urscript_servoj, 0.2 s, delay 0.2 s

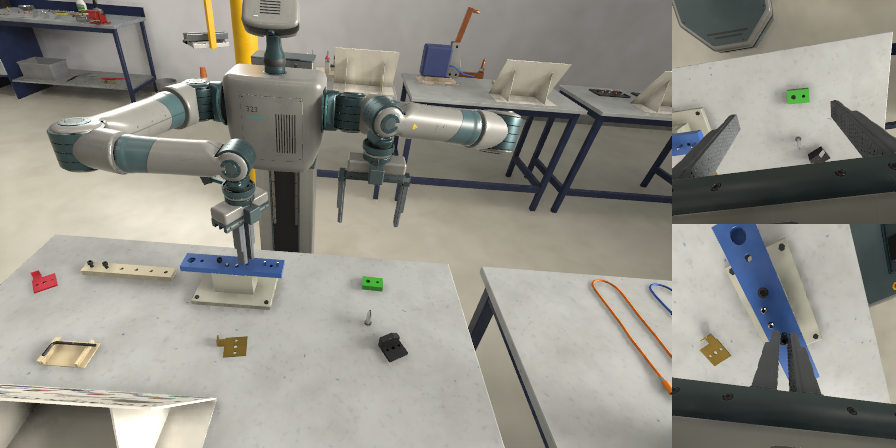R joints 94 17 -89 107 -86 91 -148, 525 6 124, 0 -1 -100, -85 52 0, 12. L joints 104 61 -84 129 107 -99 70, 446 299 209, 0 0 -100, 0 100 0, 128. Torso joints 681. Base. Camera 1182 224 724, -81 0 -59, -5 100 6
servoj([1.6413, 0.2915, -1.5520, 1.8655, -1.5009, 1.5924, -2.5905]) # right
rq_move(232) # right
servoj([1.8113, 1.0621, -1.4681, 2.2538, 1.8607, -1.7351, 1.2211]) # left
rq_move(0) # left
set_torso([0.681])
set_base([0.000, 0.000, 0.0000])

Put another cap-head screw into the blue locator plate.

servoj([1.6335, 0.2917, -1.5686, 1.8694, -1.5132, 1.5765, -2.5879]) # right
rq_move(255) # right
servoj([1.8121, 1.0620, -1.4677, 2.2535, 1.8617, -1.7357, 1.2211]) # left
set_base([0.000, 0.000, 0.0004])
